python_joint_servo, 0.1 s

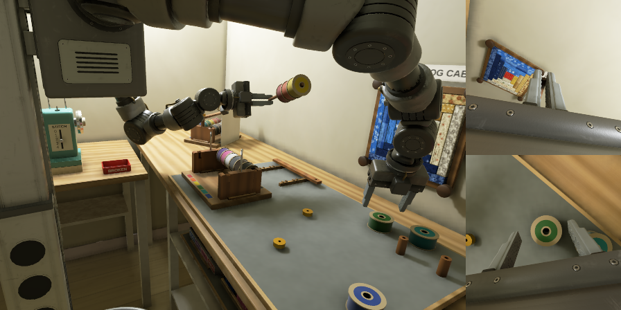R joints 82 44 -116 61 -40 19 -111, 643 -422 884, 24 27 -93, 73 -68 -1, 76. L joints 23 3 -62 110 53 -35 -78, 581 -9 1090, 97 -25 0, 9 33 94, 9. Torso joints 829. Base. Camera -32 -771 1206, 51 80 -31, 85 -52 4
right.servo_j([1.438, 0.761, -2.030, 1.060, -0.691, 0.331, -1.936])
right.gripper.move(0.076)
left.servo_j([0.397, 0.061, -1.077, 1.927, 0.927, -0.604, -1.363])
left.gripper.move(0.009)
torso.move(0.829)
base.move(0.000, 0.000, 0.000)

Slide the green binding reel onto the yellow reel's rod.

right.servo_j([1.423, 0.748, -2.030, 1.045, -0.687, 0.308, -1.917])
left.servo_j([0.396, 0.061, -1.076, 1.927, 0.927, -0.603, -1.359])
left.gripper.move(0.000)
